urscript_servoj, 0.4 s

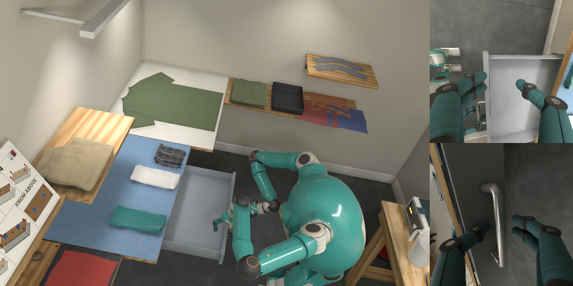R joints 76 45 -107 136 -13 -106 -62, 384 -123 723, 81 1 -58, -58 0 -81, 37, tips 0 -28 145, 12 26 147, -12 26 147. L joints 98 65 -62 127 -98 92 82, 446 143 903, 21 0 -98, 98 -1 21, 50, tips 0 34 145, 12 -33 147, -12 -33 147. Torso joints 403. Base. Camera 514 1233 2351, 3 -77 -64, -98 -15 13
servoj([1.3191, 0.7875, -1.8589, 2.3736, -0.2186, -1.8465, -1.0878]) # right
rq_move(181) # right
set_thumb([0.000, -0.028, 0.145]) # right
set_index([0.012, 0.026, 0.147]) # right
set_middle([-0.012, 0.026, 0.147]) # right
servoj([1.7147, 1.1425, -1.0824, 2.2079, -1.7098, 1.6064, 1.4352]) # left
rq_move(155) # left
set_thumb([0.000, 0.034, 0.145]) # left
set_index([0.012, -0.033, 0.147]) # left
set_middle([-0.012, -0.033, 0.147]) # left
set_torso([0.403])
set_base([0.000, 0.000, 0.0000])

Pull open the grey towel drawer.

servoj([1.3208, 0.7879, -1.8562, 2.3919, -0.2176, -1.8642, -1.0930]) # right
rq_move(172) # right
set_thumb([0.000, -0.032, 0.146]) # right
set_index([0.012, 0.027, 0.147]) # right
rq_move(154) # left
